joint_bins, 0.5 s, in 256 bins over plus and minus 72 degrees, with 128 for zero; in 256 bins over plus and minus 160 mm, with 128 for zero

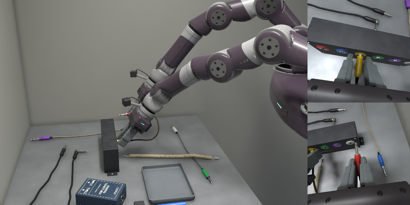R joints 6 43 49 51 83 13 79, 641 -195 110, 57 18 -81, 30 -96 0, 13. L joints -31 74 34 20 126 -35 89, 653 -44 66, 61 18 -77, 30 -96 2, 28. Torso joints 845. Base. Camera 403 1055 653, 11 -92 -37, -99 -12 0

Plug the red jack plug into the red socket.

128 128 128 128 128 128 128 0 127 108 144 135 125 129 133 75 128 128 128 128
